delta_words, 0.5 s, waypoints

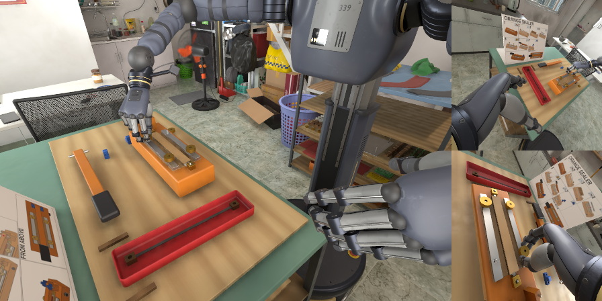R -245 345 630, 0 100 1, -9 1 -100, 19, tips 14 29 124, 24 62 125, 6 63 125, -10 41 57, -21 40 52. L 148 186 213, -19 57 80, 92 -18 34, 96, tips 15 12 123, 21 -106 124, 4 -106 125, -13 -107 122, -28 -104 102. Base. Camera 441, -2 54 84, 100 3 0

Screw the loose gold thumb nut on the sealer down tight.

R right 1 cw 32 close 15t502512497i499494498m500495498r500501499l500501499 L right 0 B500500500
